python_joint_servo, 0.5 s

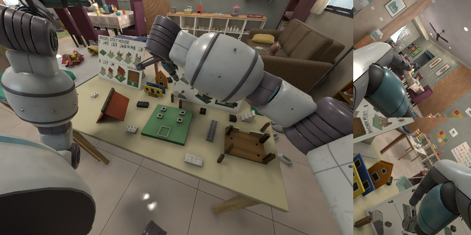R joints 116 -3 -75 100 30 -89 42, 686 346 181, 42 -10 -90, 68 70 23, 14, tips 22 34 153, 23 82 154, 8 55 93. L joints 41 43 47 142 1 -80 107, 507 662 438, 96 27 4, 27 -95 -17, 119, tips 21 13 152, 30 -130 154, 6 -130 154. Torso joints 269. Base. Head 34 48. Camera 247 44 457, 56 37 -74, 56 -83 0
right.servo_j([2.027, -0.055, -1.310, 1.744, 0.520, -1.553, 0.734])
right.gripper.move(0.014)
right.move_thumb(0.022, 0.034, 0.153)
right.move_index(0.023, 0.082, 0.154)
right.move_middle(0.008, 0.055, 0.093)
left.servo_j([0.723, 0.743, 0.821, 2.479, 0.014, -1.398, 1.867])
left.gripper.move(0.119)
left.move_thumb(0.021, 0.013, 0.152)
left.move_index(0.030, -0.130, 0.154)
left.move_middle(0.006, -0.130, 0.154)
torso.move(0.269)
base.move(0.000, 0.000, 0.000)
head.move(0.589, 0.831)

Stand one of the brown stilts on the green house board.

right.servo_j([2.150, -0.155, -1.567, 1.619, 0.561, -1.501, 0.646])
right.move_thumb(0.022, 0.033, 0.153)
right.move_index(0.023, 0.082, 0.155)
right.move_middle(0.008, 0.054, 0.094)
left.servo_j([0.723, 0.744, 0.822, 2.480, 0.017, -1.398, 1.866])
